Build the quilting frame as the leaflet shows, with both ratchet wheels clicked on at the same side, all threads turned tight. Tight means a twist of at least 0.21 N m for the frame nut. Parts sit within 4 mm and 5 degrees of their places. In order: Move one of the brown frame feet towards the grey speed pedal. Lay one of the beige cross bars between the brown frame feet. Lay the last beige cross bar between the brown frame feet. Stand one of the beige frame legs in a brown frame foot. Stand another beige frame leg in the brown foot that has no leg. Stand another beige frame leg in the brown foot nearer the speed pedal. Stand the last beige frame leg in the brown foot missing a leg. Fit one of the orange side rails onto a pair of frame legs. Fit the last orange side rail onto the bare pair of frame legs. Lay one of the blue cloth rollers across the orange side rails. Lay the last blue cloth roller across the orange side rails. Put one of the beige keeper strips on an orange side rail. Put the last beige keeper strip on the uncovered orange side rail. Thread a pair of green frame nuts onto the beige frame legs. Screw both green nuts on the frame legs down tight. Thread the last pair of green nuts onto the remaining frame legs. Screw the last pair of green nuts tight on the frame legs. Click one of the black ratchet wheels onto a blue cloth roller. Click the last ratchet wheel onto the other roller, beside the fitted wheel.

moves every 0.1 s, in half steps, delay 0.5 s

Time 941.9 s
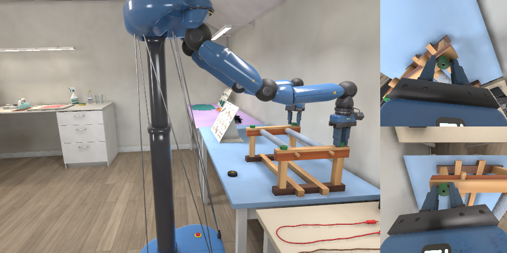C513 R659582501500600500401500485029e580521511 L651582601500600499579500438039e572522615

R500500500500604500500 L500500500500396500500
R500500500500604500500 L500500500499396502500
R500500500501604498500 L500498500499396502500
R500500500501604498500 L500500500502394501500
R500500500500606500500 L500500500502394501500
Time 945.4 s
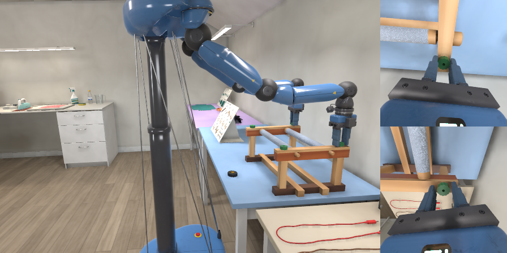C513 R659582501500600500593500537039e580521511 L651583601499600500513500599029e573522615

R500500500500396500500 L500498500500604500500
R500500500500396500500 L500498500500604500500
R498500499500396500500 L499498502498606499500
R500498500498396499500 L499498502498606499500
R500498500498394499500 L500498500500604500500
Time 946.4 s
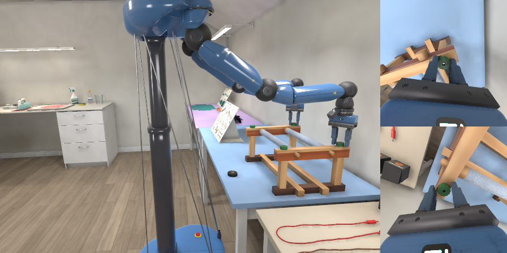C513 R660582501500600500428500569039e580521511 L651583601500600499585500447029e573522615

R500500500500402500485 L500498500501508498500
R500498500500444500500 L500500500500454500500
R500498500500492500500 L498500499500414500500
R500500500500546500500 L500500500500398500500
R500500500500586500500 L497500501500396500500
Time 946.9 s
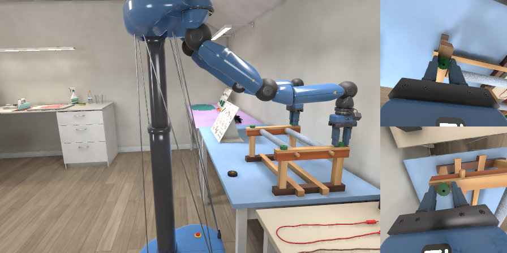C513 R659582501500600500403500476039e580521511 L651583601499600499508499400029e573522615

R500500500500602500500 L499498502500396500500
R500500500500604500500 L500500500499396502500
R500500500500604500500 L500500500499396502500
R500500500500604500500 L500500500500396500500
R500500500500606500500 L500500500500394500500
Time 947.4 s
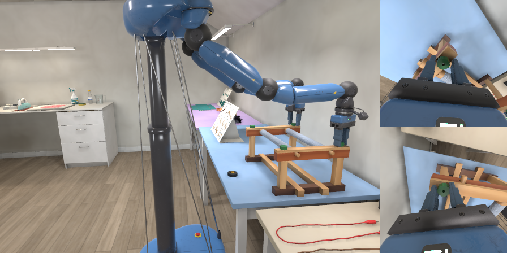C513 R660582501500600500406500466029e580521511 L651583601500600500565500424039e573522615

R500500500500606500500 L500500500500396500500
R500500500500604500500 L500500500502396501500
R500500500500604500500 L498500499501396503500
R500500500500604500500 L500498500500396500500
R500500500500604500500 L500498500500394500500
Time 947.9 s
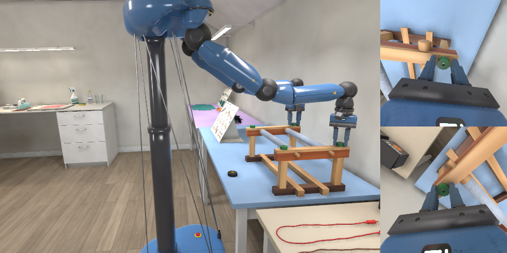C513 R659583501500600500420500561029e580521511 L651583601500600499599500513039e573522615

R500500500500606500500 L500500500500394500500
R500500500500598500500 L500500500500404500500
R500500500500560500500 L498500499500440500500
R501500498500520500500
hold
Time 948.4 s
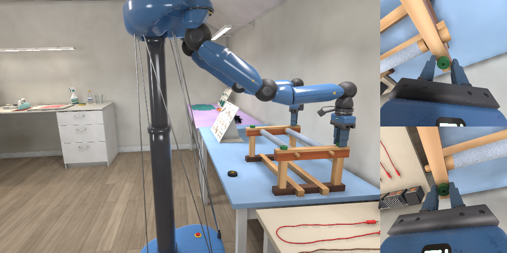C513 R659583501500600500508500600029e580522511 L651583601500600500542500591039e573522615

hold
R500500500500544500500 L502500501500456500500
R500500500500590500500 L500500500500412500500
R500500500500604500500 L500498500500396500500
R500500500500604500500 L500500500499396502500
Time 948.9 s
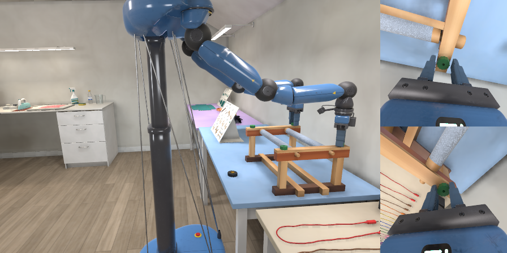C513 R659583501500600500561500580029e580521511 L651583601500600500487500599039e572522615

R500500500500604500500 L500500500500396500500
R500500500500604500500 L500500500500396500500
R500500500500604500500 L498500499500396500500
R498500499500604500500 L500498500500394500500
R498500499500604500500 L500498500500394500500
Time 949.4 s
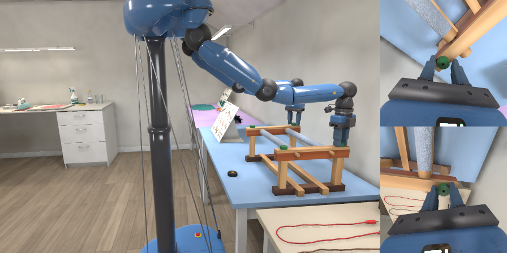C513 R659583501500600500596500528029e580521511 L651583601500600500431500572039e572522615

R498500499500606500500 L500498500500404500485
R498500499500606500500 L498500499500444500500
R498500499500596500510 L498500499500492500500
R500500500500556500500 L498498499500546500500
R500500500500508500500 L500498500500586500500
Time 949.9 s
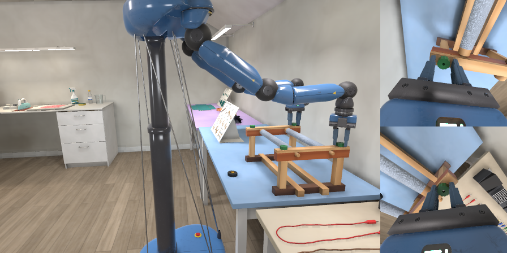C513 R660583501500600500576500435029e580521511 L651583601500600499402500480039e573522615

R500498500500454500500 L500500500500602500500
R500498500500414500500 L500500500500604500500
R500500500500398500500 L500500500500604500500
R500500500500396500500 L500500500498604499500
R500498500501396498500 L498500499498606499500
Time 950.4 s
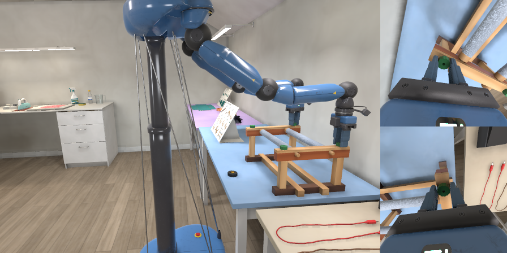C513 R660583501500600500511500401039e580521511 L651583601500600499404499471029e573522615

R497498501501396498500 L498500499500606500500
R498500499500396500500 L498500499500604500500
R500500500500396500500 L498500499498604499500
R500498500500394500500 L500500500498604499500
R498498499500394500500 L500500500498604499500
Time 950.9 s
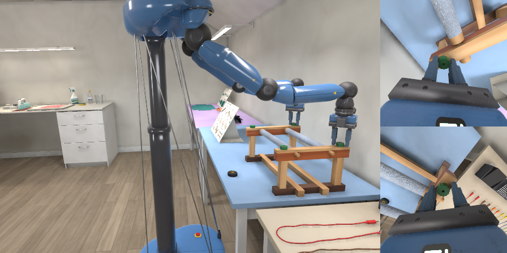C513 R660583501500600500581500442039e580521511 L651583601499600500423500564029e573522615

R498498499500396500500 L498500499498606499500
R499500502500396500500 L500500500498606499500
R499500502500396500500 L500500500500604500500
R500498500500396500500 L499500502500604500500
R500498500500396500500 L499500502498604499500
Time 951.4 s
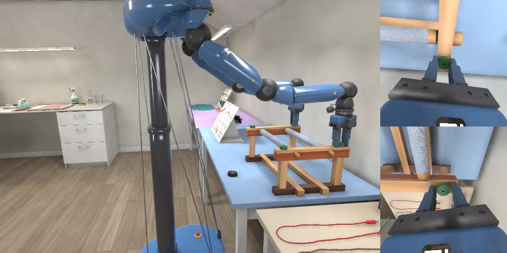C513 R660583501500600500593500537039e580521511 L651583601500600500513500599029e573522615

R500500500498396499500 L499500502500604500500
R499500502498396499500 L500500500500604500500
R499500502500394500500 L500500500500606500500
R500500500500394500500 L500500500500606500500
R500498500500396500500 L500500500500604500500
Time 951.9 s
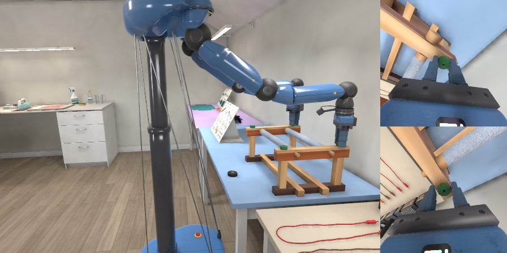C513 R659583501500600500519500598039e580521511 L651583601500600500591500543029e573522615

R500498500500396500500 L500500500500604500500
R500500500500396500500 L500500500500604500500
R500500500500396500500 L500500500500606500500
R500500500500396500500 L500500500500598500510
R500500500500394500500 L500500500500556500500
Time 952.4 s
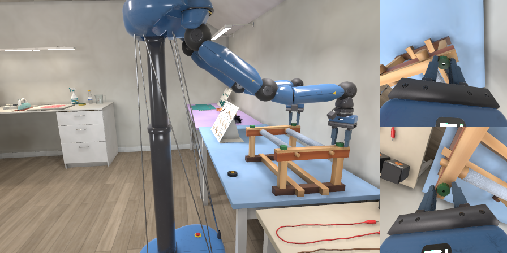C513 R659583501500600500427500569039e580521511 L651583601500600500585500447029e572522615

R500500500500402500485 L500500500500508500500
R500498500500444500500 L500500500500454500500
R500498500500492500500 L500500500500412500500
R500500500500546500500 L499498502500396500500
R500500500500586500500 L499498502500394500500
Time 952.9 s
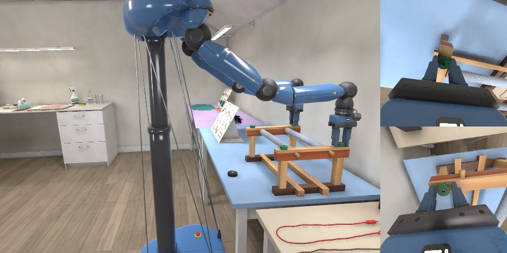C513 R659583501500600500403500476039e580521511 L651583601500600500508500400029e572522615

R500500500500602500500 L500500500499394502500
R500500500500604500500 L500500500499392502500
R500500500500606500500 L500498500500392500500
R500500500500606500500 L500500500500394500500
R500500500500604500500 L500500500500394500500
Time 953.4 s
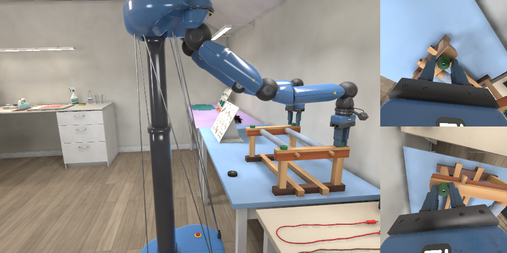C513 R659583501500600500406500466029e580521511 L651583601500600500565500424039e572522615

R500500500500604500500 L500500500502392501500
R500500500500604500500 L498500499501392503500
R500500500500604500500 L500498500500394500500
R500500500500604500500 L500500500500394500500
R500500500500606500500 L500500500500394500500
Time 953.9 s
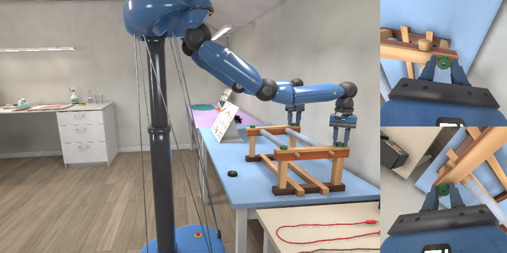C513 R659583501500600500421500561029e580521511 L651583601500600499599500516039e572522615

R500500500500606500500 L500498500500394500500
R500500500500604500500 L498500499500392500500
R500500500500604500500 L498500499500392500500
R500500500500604500500 L500500500500394500500
R501500498500604500500 L500500500500394500500
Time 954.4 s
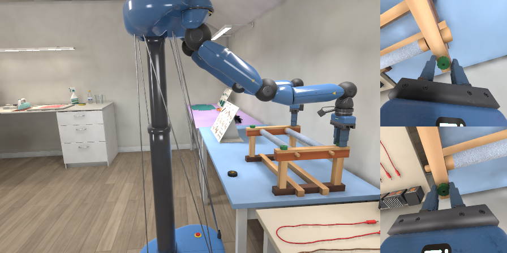C513 R659583501500600500508500600029e580522511 L651583601500600500537500593039e573522615

R501500498500606500500 L500498500500394500500
R500500500500606500500 L500498500499394502500
R500500500500604500500 L500500500500392500500
R500500500500604500500 L500500500500392500500
R500500500500604500500 L500500500500394500500
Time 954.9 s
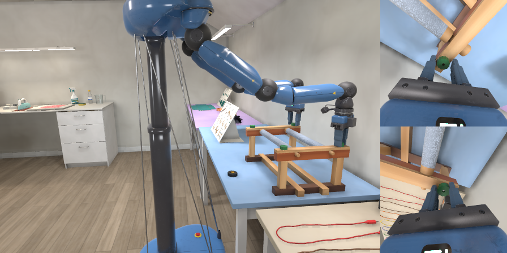C513 R659583501500600500588500547029e580522511 L651583601500600500440500580039e573522615

R498500499500604500500 L500500500500394500500
R498500499500604500500 L500500500500394500500
R500500500500606500500 L500500500500394500500
R500500500500598500510 L498498499500400500486
R498500499500556500500 L498498499500440500500
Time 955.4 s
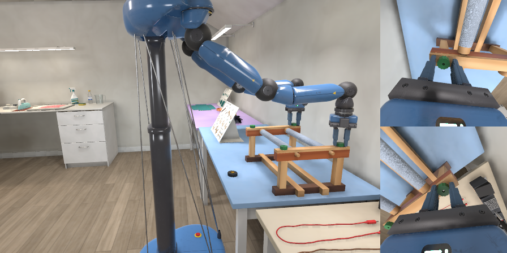C513 R659583501500600500587500451029e580521511 L651583601499600499400499490039e573522615

R498500499500508500500 L500500500500492500500
R500500500500454500500 L500500500500548500500
R500498500500412500500 L500498500500586500500
R500498500500396500500 L500498500500602500500
R500500500500394500500 L500498500500606500500
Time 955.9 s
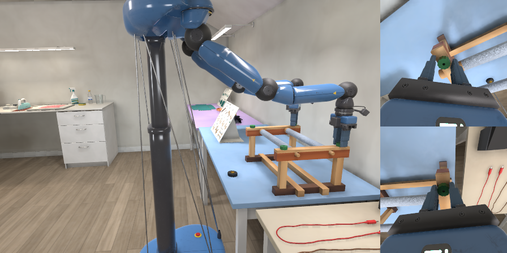C513 R660583501500600500513500401030e580521511 L651583601500600499450499413039e573522615

R500498500501394498500 L500498500500606500500
R499498502501392498500 L500498500498606499500
R498500499500392500500 L500498500498606499500
R500500500499394502500 L500498500500606500500
R500500500500394500500 L500498500501606498500
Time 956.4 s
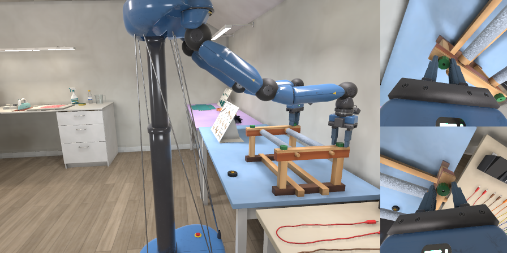C513 R659583501500600500569500428039e580521511 L651583601499600500409499459029e573522615

R499498502500400500500 L500498500499598497500
R498498499500438500500 L500498500498560499500
hold
L500498500500504500500
hold
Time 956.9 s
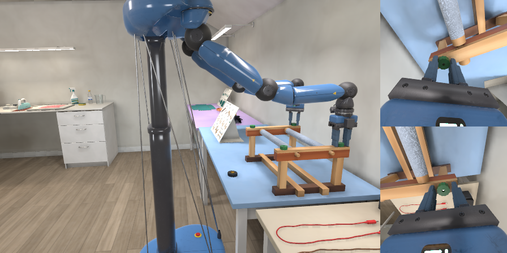C513 R660583501500600500598500521039e580521511 L651583601499600500417499556029e573522615

hold
R499500502500454500500 L500500500500544500500
R499500502500408500500 L500500500498588499500
R500500500500396500500 L500500500498604499500
R500500500500394500500 L500500500500606500500
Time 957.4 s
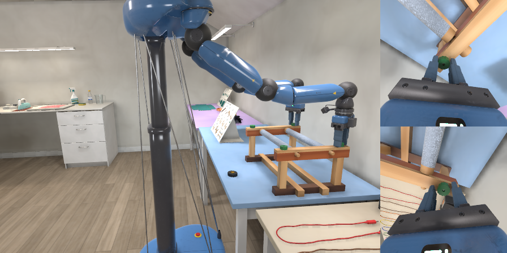C513 R660583501500600500583500556039e580521511 L651583601499600500444500583029e573522615

R500498500500394500500 L500500500500606500500
R500498500500394500500 L500500500498606499500
R500500500500392500500 L500500500498606499500
R500500500500392500500 L500500500498606499500
R500500500500394500500 L500500500500606500500
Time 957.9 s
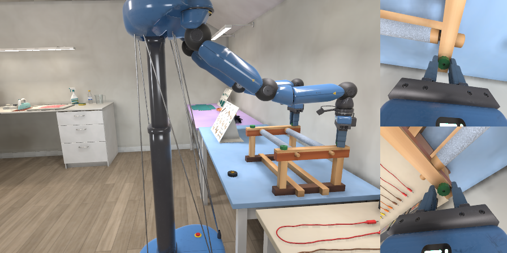C513 R659583501500600500533500595039e580521511 L651583601500600500504500600029e573522615

R500500500500394500500 L500500500500606500500
R498500499500392500500 L499500502500606500500
R500498500500394500500 L499500502500604500500
R500500500500394500500 L500500500500606500500
R499500502501394498500 L500500500500598500500
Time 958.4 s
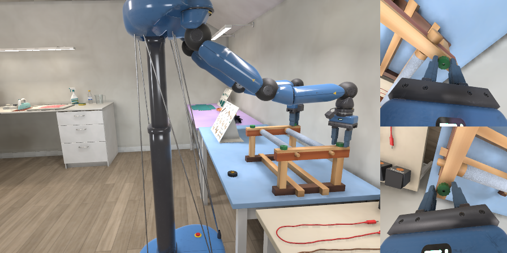C513 R660583501500600500436500577039e580521511 L651583601500600499587500550029e573522615

R499500502501392498500 L500500500498562499500
R500498500498392499500
R500498500498394499500 L500498500500506500500
R500500500500402500485
R498500499500442500500
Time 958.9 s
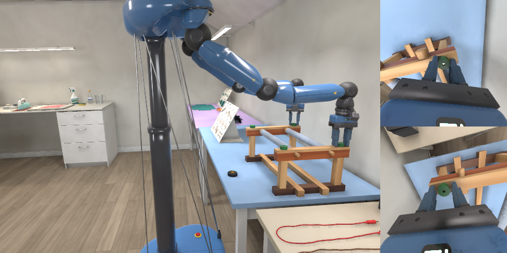C513 R660583501500600500401500486039e581521511 L651583601499600500589500454030e573522615

R498498499500492500500
R500498500500546500500
R500500500500584500500
R500500500500600500500
R500500500500604500500
